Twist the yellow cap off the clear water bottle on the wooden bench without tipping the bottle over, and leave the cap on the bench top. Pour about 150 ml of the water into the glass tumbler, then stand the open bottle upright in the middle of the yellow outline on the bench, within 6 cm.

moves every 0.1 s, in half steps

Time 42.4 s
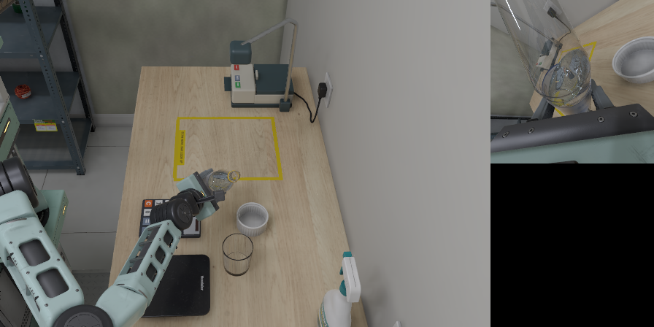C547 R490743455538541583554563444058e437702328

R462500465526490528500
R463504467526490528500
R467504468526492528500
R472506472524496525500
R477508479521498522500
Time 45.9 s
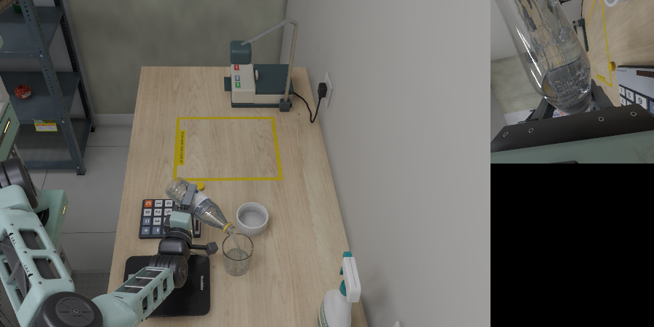C547 R476741443518501598501600498058e434687327

R498496501502500501500
R498494501
hold
R498494501502500501500
hold
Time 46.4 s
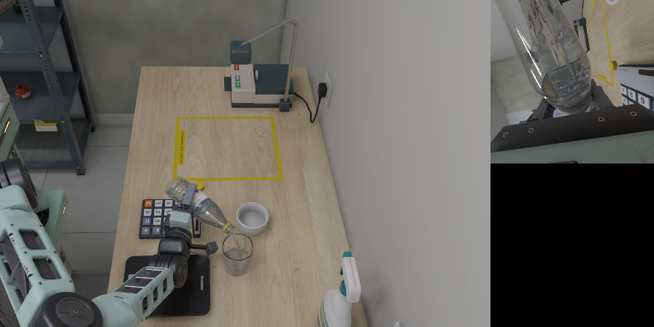C547 R476741443518500598501600500058e434687327

R498494501501500502500
hold
R498494501
R499496502502500501500
R499494502
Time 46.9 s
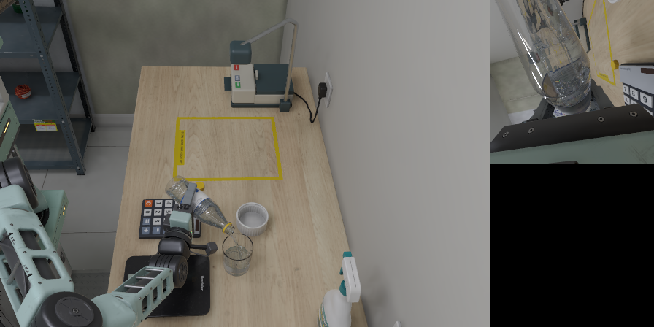C547 R476740443518499598499600501058e434687327

R499496502501500502500
R498494501
hold
R498494501502500501500
hold
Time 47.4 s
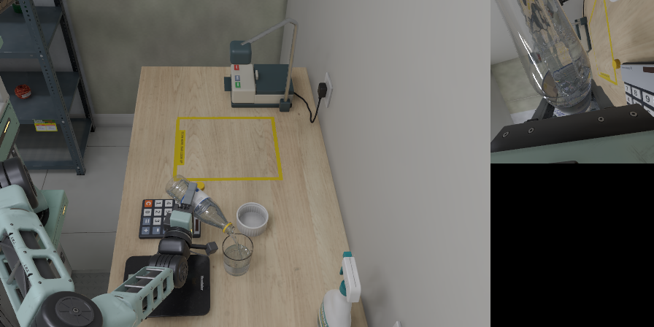C547 R476739443518499598498600502058e434687327

hold
R498504501497500497500
R497514503492500492500
R497526503484500481500
R498534501478500475500
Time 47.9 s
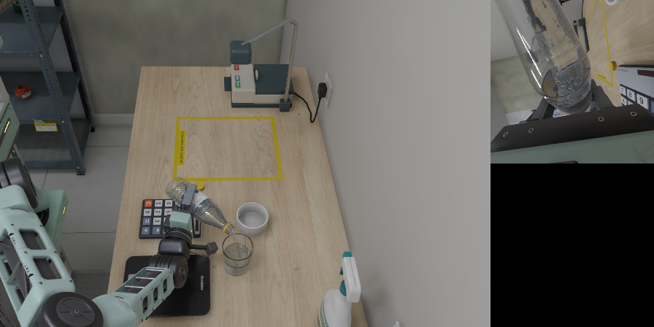C547 R476742443518502598503600497058e434688327

R500532500472500472500
R502526499473500470500
R505514495473500470500
R506506493476500473500
R504500495484500483500
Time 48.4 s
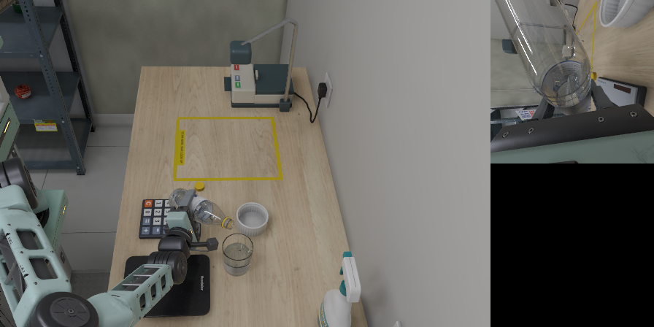C547 R478748442520519596528593475058e433685326

hold
hold
hold
hold
hold
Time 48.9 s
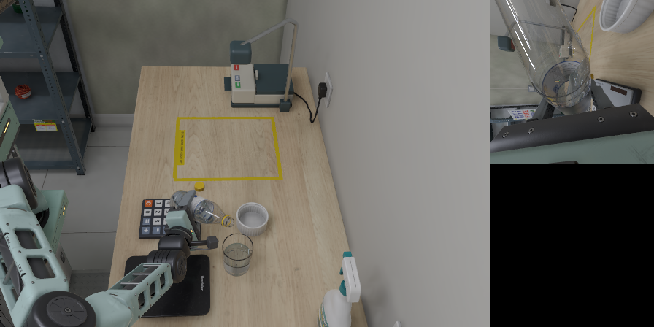C547 R478748442521521595530591473058e432685326

hold
hold
hold
hold
hold
